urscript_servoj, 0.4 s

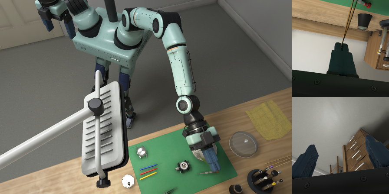R joints -46 19 2 79 -18 93 48, 295 34 270, 0 0 -100, 0 100 0, 94. L joints 45 36 4 69 28 -14 -38, 482 728 95, 62 69 -36, -74 67 0, 1. Torso joints 322. Camera 782 622 828, -51 -24 -82, -43 90 0
servoj([-0.8073, 0.3326, 0.0389, 1.3800, -0.3206, 1.6242, 0.8413]) # right
rq_move(0) # right
servoj([0.7931, 0.6210, 0.0627, 1.2020, 0.4835, -0.2420, -0.6650]) # left
rq_move(252) # left
set_torso([0.322])

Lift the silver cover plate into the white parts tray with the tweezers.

servoj([0.8117, 0.6254, 0.0834, 1.2088, 0.4591, -0.2509, -0.6524]) # left
rq_move(242) # left
